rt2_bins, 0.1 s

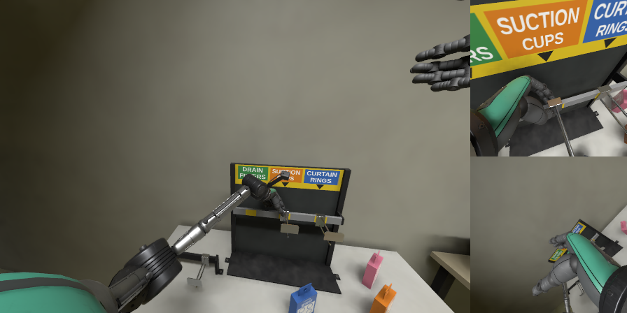R 407 -60 785, 14 99 0, 94 -14 -30, 96, tips 15 -12 123, 21 106 124, 4 106 125, -13 107 122, -28 104 102. L 650 161 303, 18 -49 -85, -92 -38 2, 11, tips 15 -33 124, 24 -59 126, 7 -60 125, -10 -43 56, -22 -42 51. Base. Head 30 16. Camera 85 47 695, 83 48 -28, 50 -86 0

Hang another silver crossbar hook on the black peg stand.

0 128 128 128 128 128 128 0 128 128 128 128 128 128 128 128 128 128 128 128 128 128 128 127 127 126 128 128 128 255 128 128 128 128 128 128 128 128 128 128 128 128 128 128 128 128 128 128 128 128
